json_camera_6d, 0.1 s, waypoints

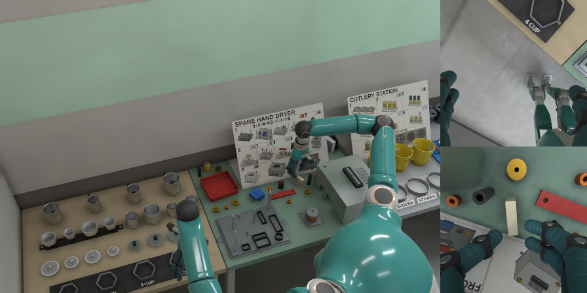R 331 105 1970, 0 74 68, -75 45 -49, 26, tips 0 -22 146, 12 21 147, -12 21 147. L -92 361 1473, 1 74 68, 59 -55 59, 126, tips 0 75 145, 12 -74 147, -12 -74 147. Base. Camera 2346, -1 -74 -68
{"right": {"position": [0.331, 0.105, 1.970], "rotation": [0.665, 0.504, -0.551, -0.746, 0.453, -0.487], "gripper": 0.026, "thumb": [0.000, -0.022, 0.146], "index": [0.012, 0.021, 0.147], "middle": [-0.012, 0.021, 0.147]}, "left": {"position": [-0.092, 0.361, 1.473], "rotation": [-0.809, -0.392, 0.438, 0.588, -0.551, 0.592], "gripper": 0.126, "thumb": [0.000, 0.075, 0.145], "index": [0.012, -0.074, 0.147], "middle": [-0.012, -0.074, 0.147]}, "base": [0.000, 0.000, 0.000]}

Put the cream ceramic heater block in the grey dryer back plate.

{"right": {"position": [0.333, 0.108, 1.972], "rotation": [0.666, 0.504, -0.551, -0.746, 0.454, -0.487], "gripper": 0.022, "thumb": [0.000, -0.019, 0.145], "index": [0.012, 0.018, 0.146], "middle": [-0.012, 0.018, 0.146]}, "left": {"position": [-0.093, 0.361, 1.472], "rotation": [-0.809, -0.392, 0.438, 0.588, -0.551, 0.592], "gripper": 0.126, "thumb": [0.000, 0.075, 0.145], "index": [0.012, -0.074, 0.147], "middle": [-0.012, -0.074, 0.147]}, "base": [0.000, 0.000, 0.001]}
